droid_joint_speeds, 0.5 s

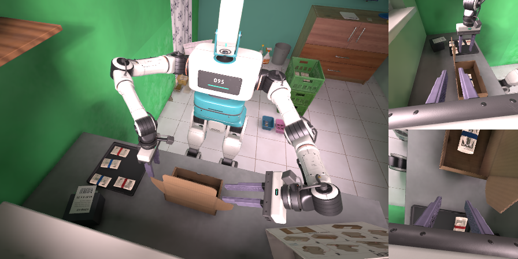R joints 110 31 -114 85 -74 76 -47, 538 -172 109, 6 1 -100, 99 11 6, 62. L joints 86 23 -40 31 -75 102 -70, 626 154 280, 0 -85 -53, -100 -3 6, 30. Torso joints 308. Base. Camera 906 124 878, -63 -20 -75, -32 95 2

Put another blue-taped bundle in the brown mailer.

[-0.07, 0.45, -0.04, -0.05, -0.09, 0.04, -0.55, 0.52, 0.00, 0.00, 0.00, 0.00, 0.00, 0.00, 0.00, 0.77, 0.000, 0.000, 0.000, 0.000]
